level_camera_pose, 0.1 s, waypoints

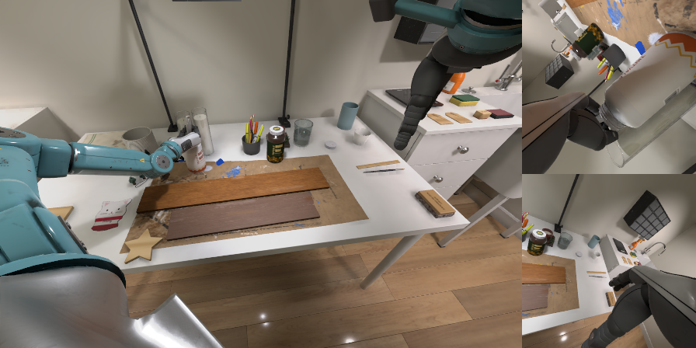R 228 151 276, 0 100 0, 60 0 80, 96, tips 15 -12 123, 21 106 124, 4 106 125. L -278 381 654, -39 0 92, -92 1 -39, 0, tips 15 -43 123, 21 -53 125, 4 -51 125. Camera 546, 0 68 74, 100 0 0
R557538319500600500560500580096t500500500i500500500m500500500 L430595414461500592408501461000t500500500i500500500m500500500

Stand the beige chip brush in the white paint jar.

L431595414461500592408500461000t500504501i500498500m500496500
